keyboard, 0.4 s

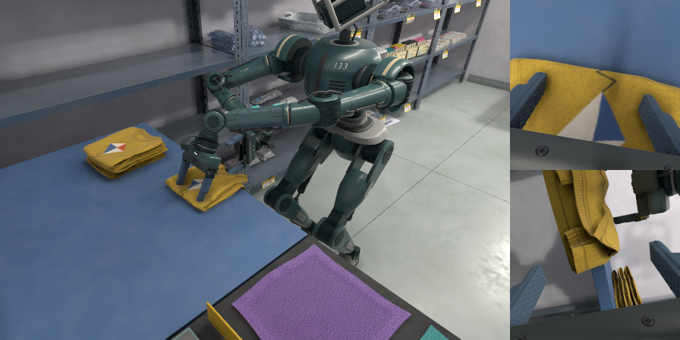R -87 621 991, -58 1 -82, 0 -100 -1, 107. L -188 592 783, -37 86 -35, -68 1 74, 96. Base. Camera 1416, 0 56 83, 100 0 0

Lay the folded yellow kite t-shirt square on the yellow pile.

R> a21 s28
